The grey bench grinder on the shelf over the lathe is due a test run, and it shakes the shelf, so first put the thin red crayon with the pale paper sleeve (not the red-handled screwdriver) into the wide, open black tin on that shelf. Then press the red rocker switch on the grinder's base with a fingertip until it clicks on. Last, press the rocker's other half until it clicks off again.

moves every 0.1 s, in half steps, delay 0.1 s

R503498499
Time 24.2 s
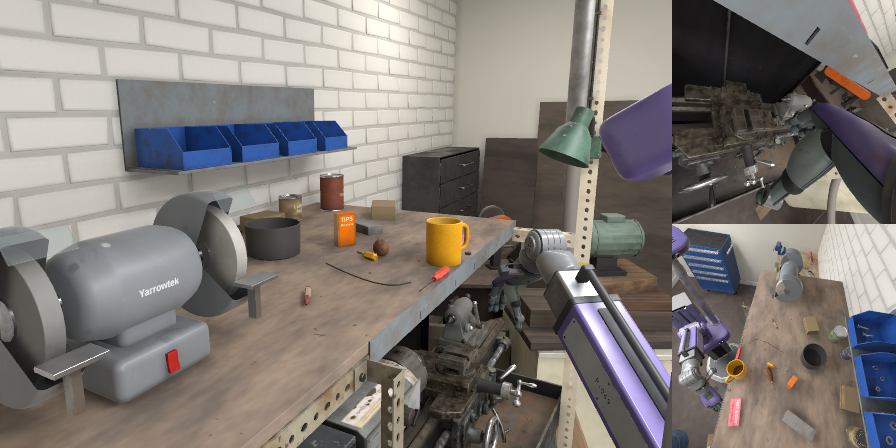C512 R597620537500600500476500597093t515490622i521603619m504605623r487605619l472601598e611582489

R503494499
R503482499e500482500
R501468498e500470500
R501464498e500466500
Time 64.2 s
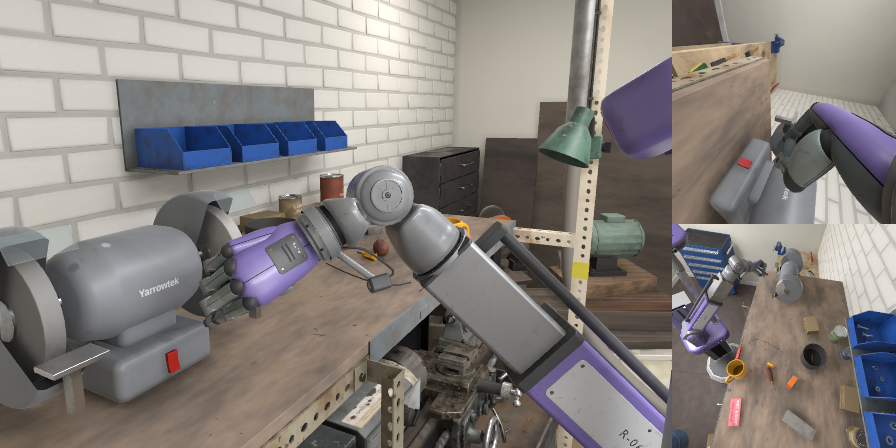C512 R465556390427559536456500410000t520542596i517566623m505543599r491533587l480533574e530541398

Ri504528496m499555517r496560528l492561523
Rt498472503i503515497m500536505r499552507l496554507
Rm500519499r501525498l499529496
Rr501512497l500512495
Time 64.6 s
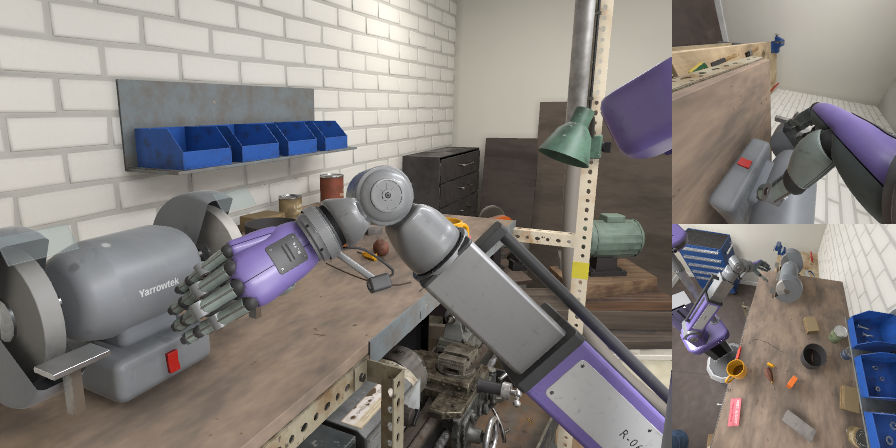C512 R464556390427559536456500410093t515491622i521602619m504602623r487600621l472595602e530541398

Rr500505499l499507496
Rr500503499
Rl500502499
Rl500501500
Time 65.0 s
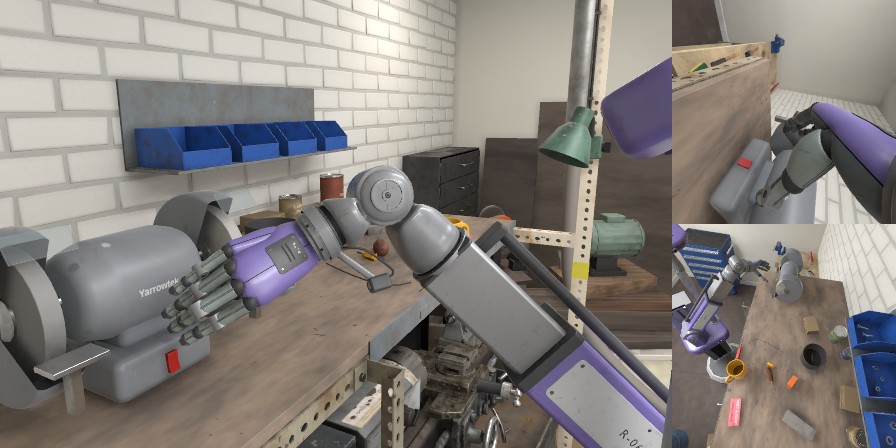C512 R465556390427559536456500410093t515490622i521603619m504605623r487605620l472601598e530541398

hold
hold
hold
hold
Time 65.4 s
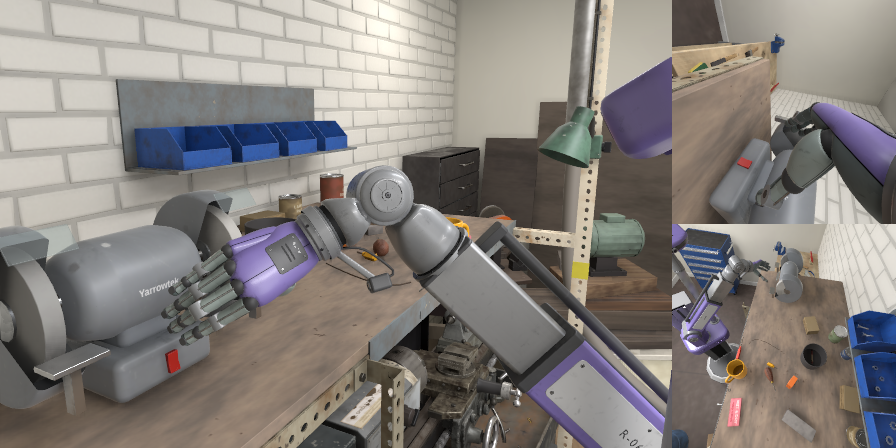C512 R465556390427559536456500410093t515490622i521603619m504605623r487606619l472602598e530541398

hold
hold
hold
hold
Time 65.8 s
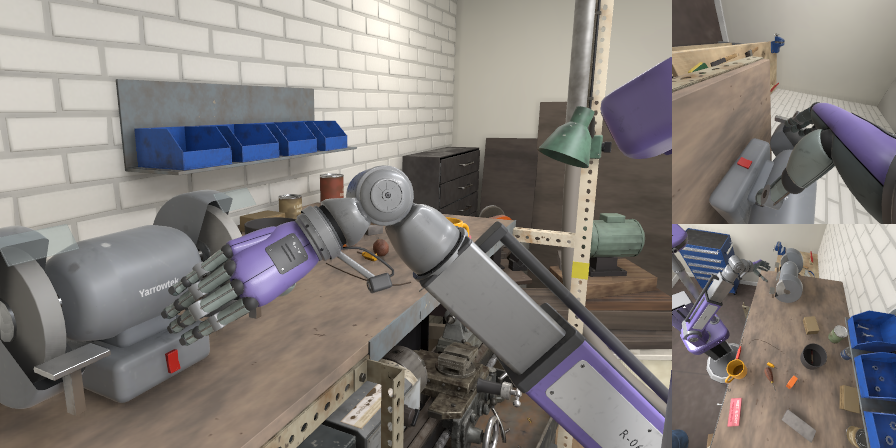C512 R465556390427559536456500410093t515490622i521603619m504605623r487606619l472602598e530541398

hold
hold
hold
hold
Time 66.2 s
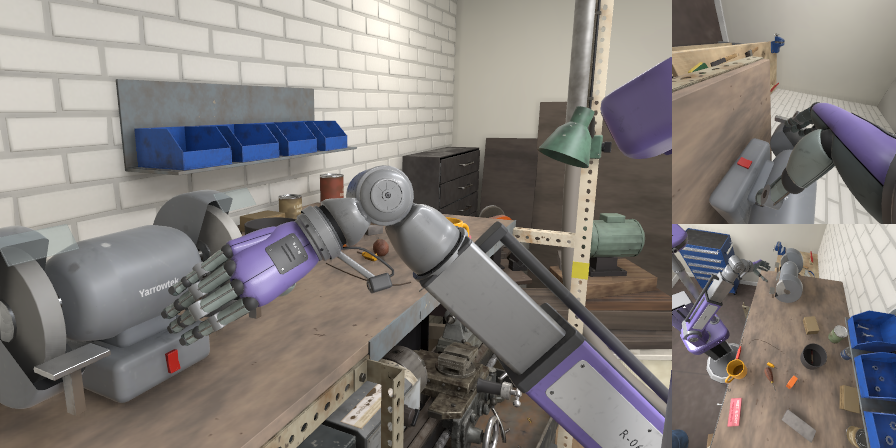C512 R465556390427559536456500410093t515490622i521603619m504605623r487606619l472602598e530541398

hold
hold
hold
hold
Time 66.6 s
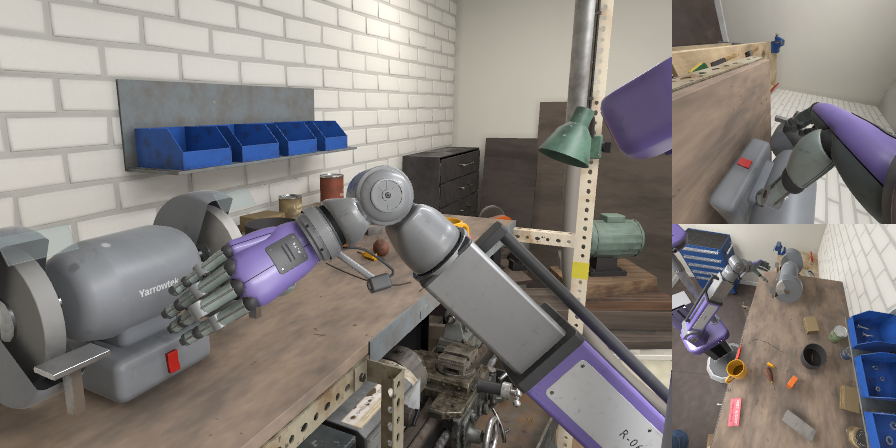C512 R465556390427559536456500410093t515490622i521603619m504605623r487606619l472602598e530541398

hold
hold
hold
hold
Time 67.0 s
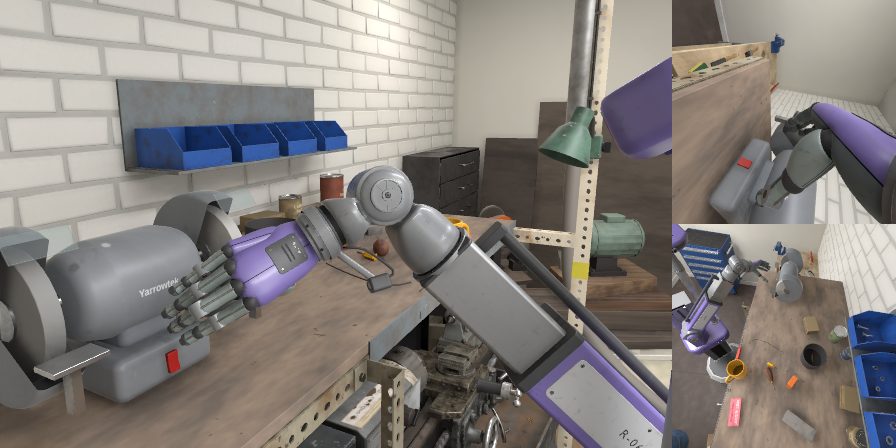C512 R465556390427559536456500410093t515490622i521603619m504605623r487606619l472602598e530541398

hold
hold
hold
hold
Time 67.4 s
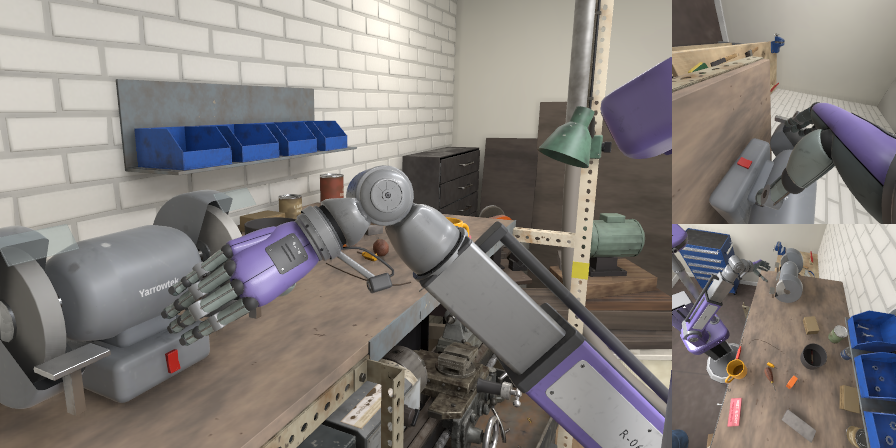C512 R465556390427559536456500410093t515490622i521603619m504605623r487606619l472602598e530541398

hold
hold
hold
hold
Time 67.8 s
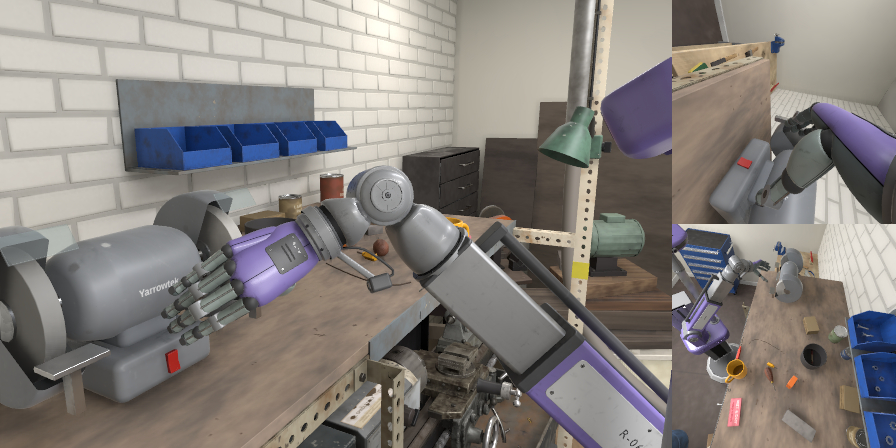C512 R465556390427559536456500410093t515490622i521603619m504605623r487606619l472602598e530541398

done
